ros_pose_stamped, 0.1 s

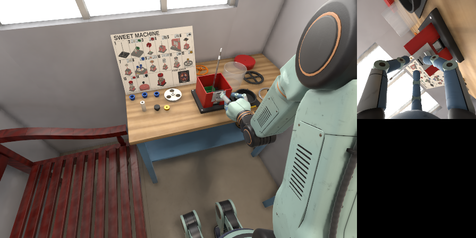R 490 -166 124, 95 -14 -29, 2 93 -37, 34, tips 0 -25 147, 21 12 146, -22 13 147. Base. Camera 63 189 619, 59 -17 -79, -28 -96 0
pose: {position: {x: 0.4901, y: -0.1655, z: 0.1238}, orientation: {x: -0.102, y: 0.797, z: -0.162, w: 0.573}}
gripper: {position: 0.0338}
thumb: {thumb_x: 0.0000, thumb_y: -0.0251, thumb_z: 0.1468}
index: {index_x: 0.0213, index_y: 0.0124, index_z: 0.1462}
middle: {middle_x: -0.0215, middle_y: 0.0125, middle_z: 0.1465}
base: {forward: 0.0000, left: 0.0000, turn_left: 0.000}

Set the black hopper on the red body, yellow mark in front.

pose: {position: {x: 0.4944, y: -0.1809, z: 0.1481}, orientation: {x: -0.034, y: 0.827, z: -0.149, w: 0.542}}
gripper: {position: 0.0336}
thumb: {thumb_x: 0.0000, thumb_y: -0.0250, thumb_z: 0.1463}
index: {index_x: 0.0219, index_y: 0.0126, index_z: 0.1467}
middle: {middle_x: -0.0217, middle_y: 0.0126, middle_z: 0.1464}
base: {forward: 0.0002, left: 0.0000, turn_left: 0.000}
